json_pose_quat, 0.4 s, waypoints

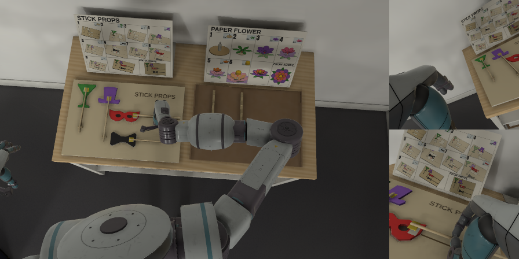R 600 -63 42, 6 29 -96, 98 -21 0, 0, tips 24 47 134, 27 67 136, 8 55 86. L 404 465 271, 0 0 -100, -100 0 0, 119, tips 21 14 152, 30 -130 154, 6 -130 154. Base. Camera 162 -167 1504, 23 -4 -97, -13 -99 1
{"right": {"position": [0.600, -0.063, 0.042], "rotation": [0.095, -0.770, -0.621, -0.114], "gripper": 0.000, "thumb": [0.024, 0.047, 0.134], "index": [0.027, 0.067, 0.136], "middle": [0.008, 0.055, 0.086]}, "left": {"position": [0.404, 0.465, 0.271], "rotation": [0.001, -0.707, 0.707, 0.001], "gripper": 0.119, "thumb": [0.021, 0.014, 0.152], "index": [0.030, -0.130, 0.154], "middle": [0.006, -0.130, 0.154]}, "base": [0.000, 0.000, 0.000]}

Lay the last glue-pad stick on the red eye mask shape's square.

{"right": {"position": [0.599, -0.062, 0.033], "rotation": [0.095, -0.771, -0.620, -0.114], "thumb": [0.025, 0.050, 0.132], "index": [0.027, 0.065, 0.135], "middle": [0.008, 0.054, 0.086]}, "left": {"position": [0.403, 0.465, 0.271], "rotation": [0.002, -0.707, 0.708, 0.001]}}
